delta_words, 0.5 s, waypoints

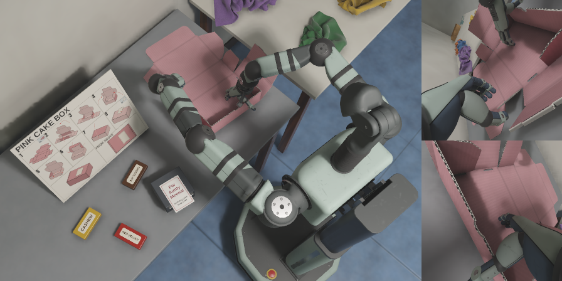R 151 1551 781, 37 89 -27, -70 46 55, 81, tips 16 -32 88, 18 110 90, 3 110 91, -11 111 88. L -109 1475 797, -18 98 4, -65 -10 -75, 42, tips 13 -12 104, 18 -67 105, 3 -66 105, -10 -67 102. Base. Camera 1585, 2 93 38, 100 -2 0

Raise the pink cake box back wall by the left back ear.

R right 1 down 17 near 3 tipnear 2 ccw 1 tipright 2t501503502i500500500m504507498r500500501 L left 2 down 38 away 14 tipaway 0 open 1t500500500i500500500m500500500r500500500 B500500500
